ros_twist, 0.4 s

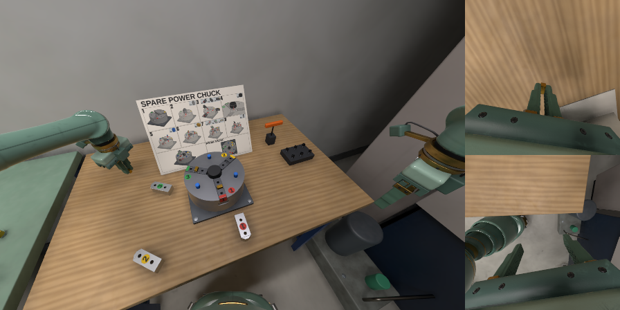R 350 -384 196, 0 0 -100, 52 -86 0, 80. L 524 411 64, 1 0 -100, 96 -27 1, 9. Base. Camera 154 1 535, 69 1 -72, 1 -100 0

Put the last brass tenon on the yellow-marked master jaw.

right_twist: {linear: {x: 0.000, y: 0.000, z: 0.000}, angular: {x: 0.00, y: 0.00, z: 0.00}}
right_gripper: {position: 0.080}
left_twist: {linear: {x: -0.060, y: -0.170, z: 0.081}, angular: {x: 0.00, y: 0.00, z: -0.24}}
left_gripper: {position: 0.000}
cmd_vel: {linear: {x: 0.000, y: 0.000}, angular: {z: 0.000}}
